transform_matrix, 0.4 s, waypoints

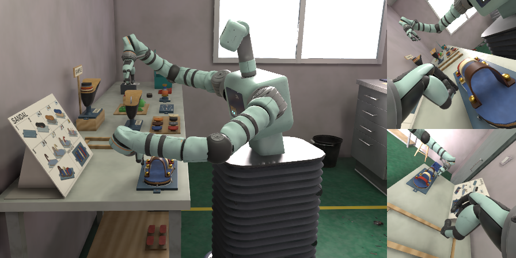R 526 -275 276, -9 4 -99, 46 89 0, 12, tips 15 22 90, 15 57 92, 5 37 62. L 536 149 66, -22 -28 -93, 17 93 -32, 0, tips 17 -37 67, 15 -39 104, 5 -37 63. Base. Camera 685 1435 548, -24 -93 -27, -97 25 1
right matrix: -0.883 0.459 -0.091 0.526 0.457 0.888 0.044 -0.275 0.101 -0.003 -0.995 0.276; gripper: 0.012; thumb: 0.015 0.022 0.090; index: 0.015 0.057 0.092; middle: 0.005 0.037 0.062
left matrix: -0.960 0.172 -0.222 0.536 0.233 0.930 -0.285 0.149 0.158 -0.325 -0.933 0.066; gripper: 0.000; thumb: 0.017 -0.037 0.067; index: 0.015 -0.039 0.104; middle: 0.005 -0.037 0.063
base: 0.000 0.000 0.000

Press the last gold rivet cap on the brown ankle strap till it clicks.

right matrix: -0.885 0.458 -0.089 0.526 0.455 0.889 0.048 -0.275 0.101 0.002 -0.995 0.276; index: 0.015 0.057 0.091
left matrix: -0.961 0.171 -0.217 0.525 0.230 0.931 -0.285 0.180 0.153 -0.324 -0.934 0.058; thumb: 0.018 -0.038 0.068; index: 0.014 -0.040 0.104
